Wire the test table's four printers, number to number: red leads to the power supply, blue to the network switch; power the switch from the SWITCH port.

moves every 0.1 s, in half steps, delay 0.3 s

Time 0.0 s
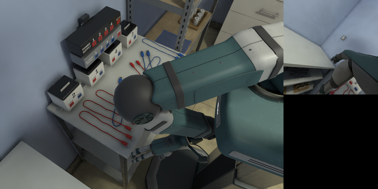C555 R520679304455588485414453481096t515488623i521606624m504606625e507583305

hold
R484498495500498497500
R459496485503498490500
R436488473504496485500
R421480463506494481500
R415466458507492480500
R413450455510492476500
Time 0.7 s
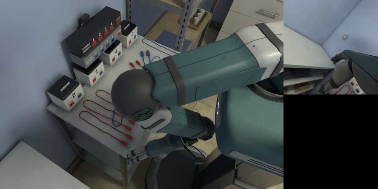C555 R515678302459590486412456479096t515488623i521606624m504606625e506578304

R420428452510492473500
R432410451510492470500
R451396454510490470500
R467384458512490472500
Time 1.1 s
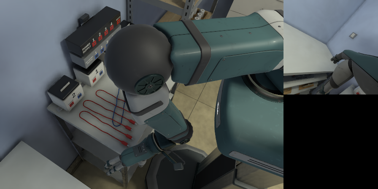C555 R498671292474596490408472473096t515488623i521606624m504606625e507550300

R484374465512490472500
R500370470512492472500
R518372477511492475500
R531380485510492476500
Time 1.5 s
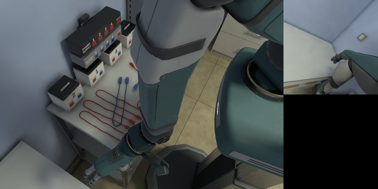C555 R489649283494600497407493465096t515488623i521606624m504606625e521514301

R536396491509494479500
R536414496507494482500
R526442498506496488500
hold
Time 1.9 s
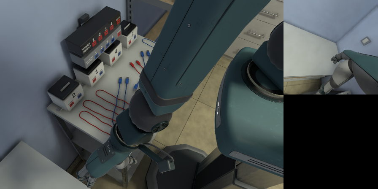C555 R494623280511599505409512460096t515488623i521606624m504606625e545490307

R502496499
hold
hold
R500504500
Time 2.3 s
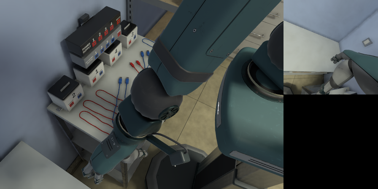C555 R499613280517598508411519458096t515488623i521606624m504606625e558483312

R500510500e500510500
R500520500e501522502
R500532500e503532500
R500540500e500540500
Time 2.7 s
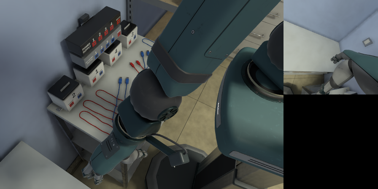C555 R499614280518598508411519458096t515488623i521606624m504606625e558483312

R500548500e496546498
R500554500e492548496
R500552500e493546498
R500546500e497544500
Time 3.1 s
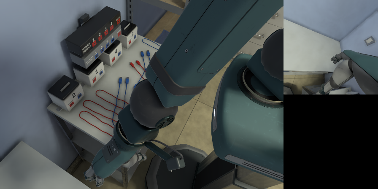C555 R499621280518598508411519458096t515488623i521606624m504606625e557489312

R501542502e500544500
R501540502e503542500
R500542500e501542502
R500544500e500544500
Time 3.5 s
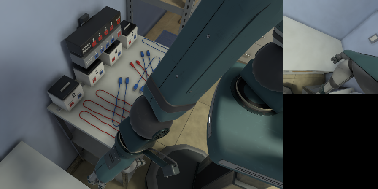C555 R498631280518598508411519458096t515488623i521606624m504606625e556499311

R500542500e500544500
R500544500e500544500
R500544500e500544500
R500542500e501544502
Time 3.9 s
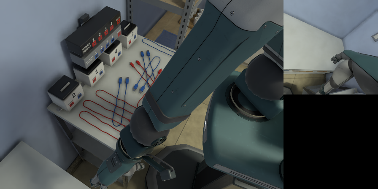C555 R499639280518598508411519458096t515488623i521606624m504606625e556508311

R500542500e501542502
R500542500e500544500
R500544500e500544500
R500544500e500544500
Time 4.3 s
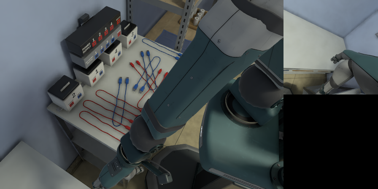C555 R498649280518598508411519458096t515488623i521606624m504606625e556517311

R500544500e500544500
R501542502e501544502
R500542500e501544502
R500542500e500544500
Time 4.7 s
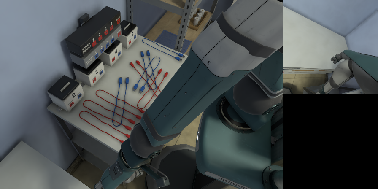C555 R498659280518598508411519458096t515488623i521606624m504606625e556526311

R500538500e504542502
R500530500e511538505
R501518502e508526504
R500508500
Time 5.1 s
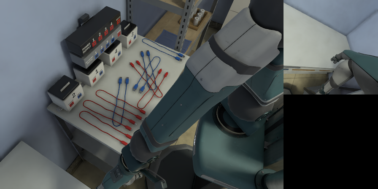C555 R498667280518598508411519458096t515488623i521606624m504606625e556535311

R500502500
hold
hold
Rt513505501i500497501m500494500
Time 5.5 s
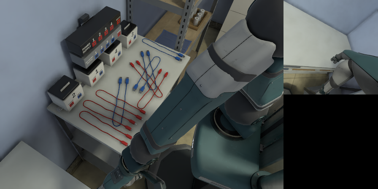C555 R498670280518598508411519458096t515488623i521606624m504606625e558540312

Rt525518500i500493502m500478500
Rt522530501i501476505m500475501
Rt514545497i502473503m499482502
Rt507544493i501473501m500476494
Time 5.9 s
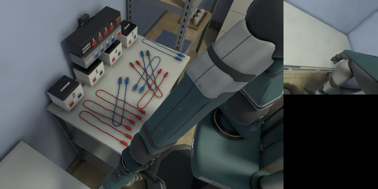C555 R499671280518598508411519458096t523491624i521604625m504602625e558540312

Rt505534491i499473497m501476492
Rt505518493i498474494m501477491
Rt506508496i498481494m501480488
Rt507503497i499488494m501481486
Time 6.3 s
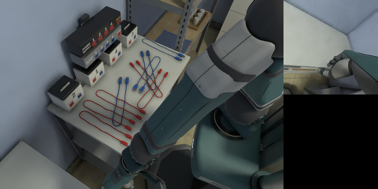C555 R499671280518598508411519458015t543541621i523572628m504570623e558540312

Rt507501497i500494496m500483484
Rt507501497m500486483
Rt507501497i500499499m500488482
Rm500492484
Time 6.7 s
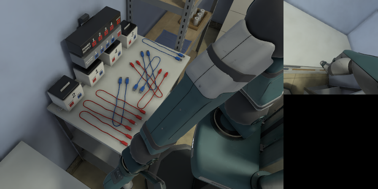C555 R499671280518598508411519458000t551553614i521547621m505543607e558540312

Rm500497487 B500500496
Rt501500499m500500490 B499500489
Rm500502492 B498500480
Rm500503493 B498500472
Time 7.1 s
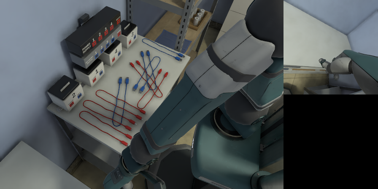C555 R499671280518598508411519458000t559554611i521545619m505528585e558540312

Rm500504494 B497500465
R498500501m500504494 B497500457
Rm500505494 B496500450
R501500502m500505495 B496500443
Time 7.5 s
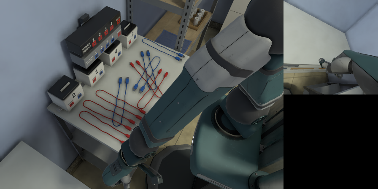C555 R497671286518598507409519464000t559554610i521545619m505531574e558540314

Rm500505495 B495500438
R501500502 B494500432
Rm500502498 B494500427
B494500423
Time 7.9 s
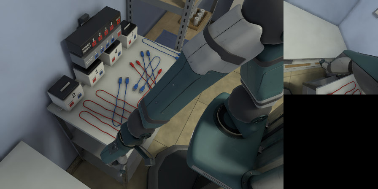C555 R495671299519598505405519476000t559554610i521545619m505537567e559540319

B494500419
B493501416
B493501414
B493501412
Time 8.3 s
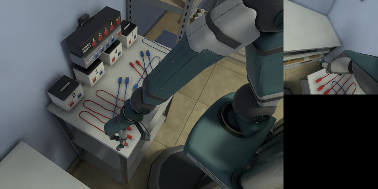C555 R495671323519598500402519498000t559554610i521545619m505540564e562540327

B493501412
R500500503 B493501412
B493501413
B493500415
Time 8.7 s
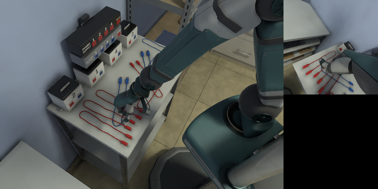C555 R500671345519598496404519520000t559554610i521545619m505540564e567540335

B493500418
B493500420
B494500424
B495500429
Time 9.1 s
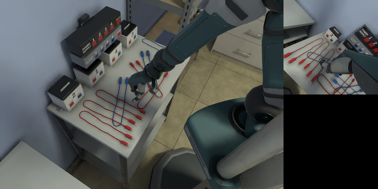C555 R514671370517598491413519545000t559554610i521545619m505540564e574540342

R500500500 B495500435
B495500441
B495500447
B496500454
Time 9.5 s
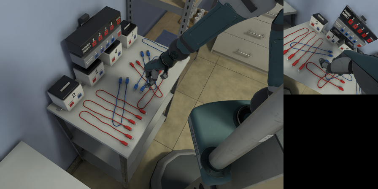C555 R527671385515598488423519561000t559554610i521545619m505540564e582540346

R500500500 B497500461
B498500469
B498500476
B499500485
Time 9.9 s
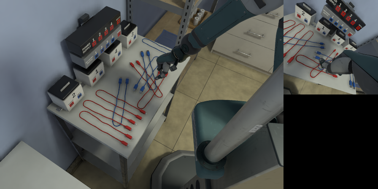C555 R540671395513598486434519572000t559554610i521545619m505540564e588540348

R499500498 B500500493
B506500499
B519500500
B536500500
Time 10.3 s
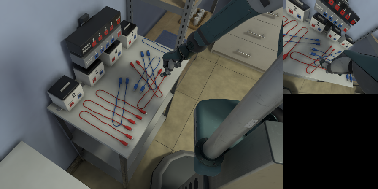C555 R546671399512598485440519577000t559554610i521545619m505540564e590540349

B549500500
B556500501
B558500501
B553500501
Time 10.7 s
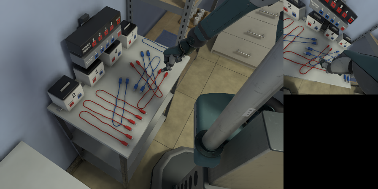C555 R548671409512598485440519577000t559554610i521545619m505540564e592540356

B543500500
B529500500
hold
B503500500
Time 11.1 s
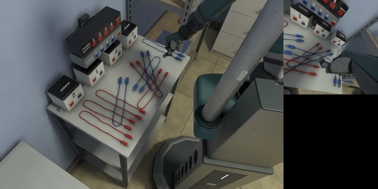C555 R551671429512598485440519577000t559554610i521545619m505540564e595540379

hold
B502500499
B504500499
B505500499
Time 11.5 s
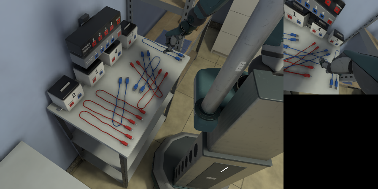C555 R552671437512598485440519577000t559554610i521545619m505540564e596540386

B505500500
B506500500
B507500500
B508500500
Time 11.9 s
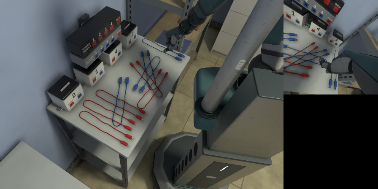C555 R552671438512598485440519577000t559554610i521545619m505540564e596540387

B508500500
B509500500
B509500500
B510500500
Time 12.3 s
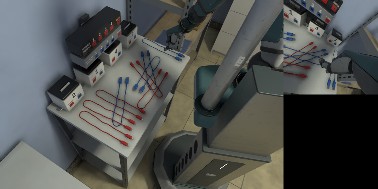C555 R552671441512598485440519577000t559554610i521545619m505540564e597540390

B511500500
B511500500
B511500500
B511500500
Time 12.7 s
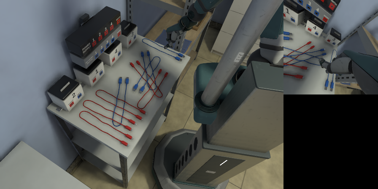C555 R553671445512598485440519577000t559554610i521545619m505540564e597540394

B512500500
B511500500
B511500500
B511500500
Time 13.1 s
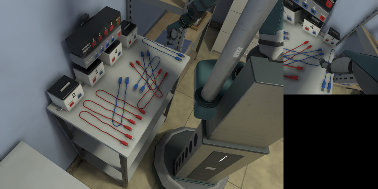C555 R554671449512598485440519577000t559554610i521545619m505540564e598540398

B511500500
B511500499
B510500499
B509500500
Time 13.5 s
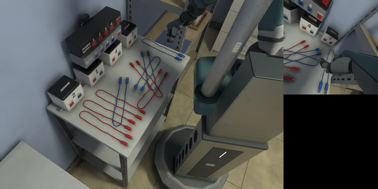C555 R554671453512598485440519577000t559554610i521545619m505540564e599540403

B509500500
B509500500
B508500500
B506500500
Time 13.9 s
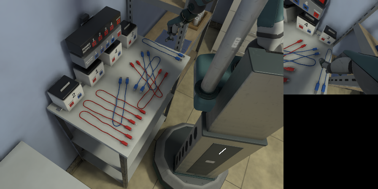C555 R555671458512598485440519577000t559554610i521545619m505540564e599540407

B506500500
B505500500
B504500500
B503500500
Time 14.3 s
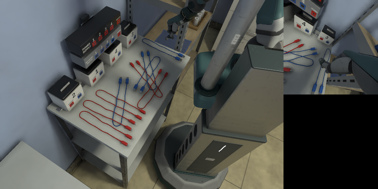C555 R556671461512598485440519577000t559554610i521545619m505540564e600540410

hold
hold
hold
hold
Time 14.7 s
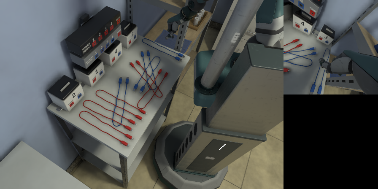C555 R556671463512598485440519577000t559554610i521545619m505540564e600540412

hold
hold
hold
hold
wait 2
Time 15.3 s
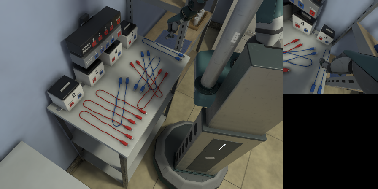C555 R556671463512598485440519577000t559554610i521545619m505540564e600540412

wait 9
B500500502
B500500509
B500500521
B500500533
R499500498 B500500545
B500500554
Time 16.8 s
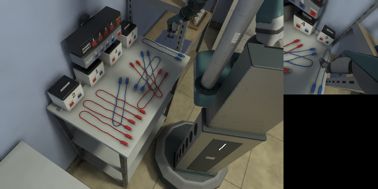C555 R555671462512598485439519577000t559554610i521545619m505540564e600540412

B500500563
R499500498 B500500569
B500500576
B500500580
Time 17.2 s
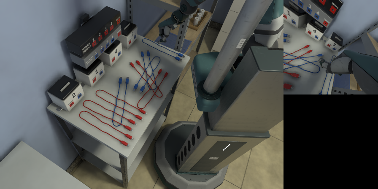C555 R543671452514598487429519568000t559554610i521545619m505540564e595540410

B500500582
B500500582
B500500581
B500500579
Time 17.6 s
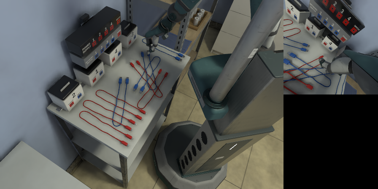C555 R527671434517598490416519550000t559554610i521545619m505540564e587540404

B500500574
B500500568
B500500559
R500500500500500500500 B500500550
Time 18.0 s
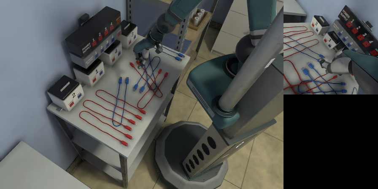C555 R515671411518598494407519530000t559554610i521545619m505540564e581540396

B500500539
B500500529
R501500502 B500500517
hold
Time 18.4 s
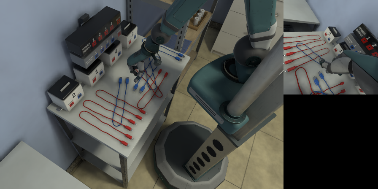C555 R510671394519598497403519514000t559554610i521545619m505540564e577540389

hold
hold
R500498500
hold
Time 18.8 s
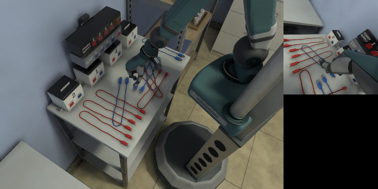C555 R509671389519598498402519510000t559554610i521545619m505540564e576541387

hold
hold
R504504505496510498500
R510510510490522497500
R517518520482542493500
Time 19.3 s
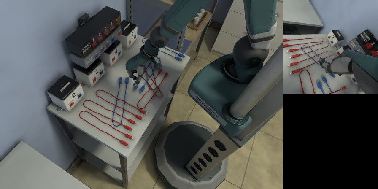C555 R509671390519598498402519510000t559554610i521545619m505540564e576540387

R524526527476562490500
R530532530472578488500
R534534532471584487500
R535536531472586486500
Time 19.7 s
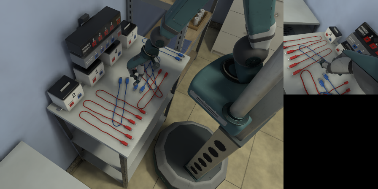C555 R511673391521597489406523524000t559554610i521545619m505540564e575541388

R536534528475586486500
R534532527477586485500
R532530526479586485500
R528532524482586486500
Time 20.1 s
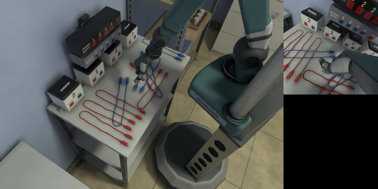C555 R516678395516591462430538561000t559554610i521545619m505540564e571543392

R526530523484584485500
R524530520487580485500
R520530517489574485500
R515534514493558488500
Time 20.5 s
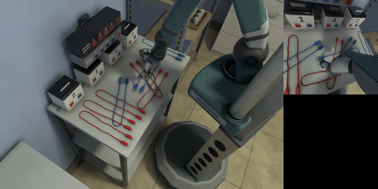C555 R522686400492582443488556582000t559554610i521545619m505540564e567546396

R507538510496538491500
R504536505499520496500
R501528502
R500516500
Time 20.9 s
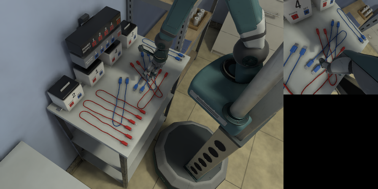C555 R526692404471580447535560572000t559554610i521545619m505540564e562550400

R500508500500500500500
R500504500
hold
hold
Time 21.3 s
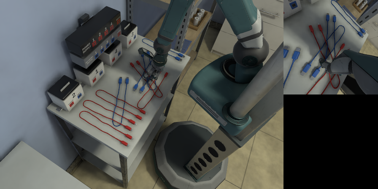C555 R526698404468580449542560568000t559554610i521545619m505540564e557554402

hold
R494504492500498500500t499501500
R488508484500496500500
R480516473500494500500
R479524468500492500500
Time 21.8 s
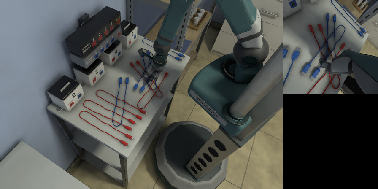C555 R526699404468580449542560568000t559554610i521545619m505540564e556555402

R482526476
R492524489
R498516497
R500510500
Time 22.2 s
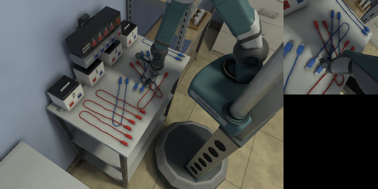C555 R523701400470580448540560569000t558554610i521545619m505540564e552557399

R500504500
hold
hold
Rt483507501
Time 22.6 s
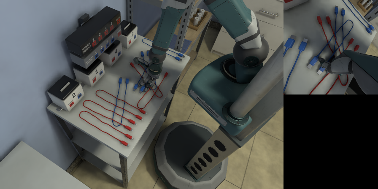C555 R521705398471580447539560570000t558555610i521545619m505540564e549561398

hold
Rt484506500
Rt484505500i500499500
Ri500497500
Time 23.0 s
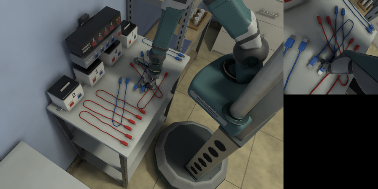C555 R521706398471580447539560570000t551557612i521546619m505540564e549561398

Ri500496499
Ri500494498
Rt488505501
hold
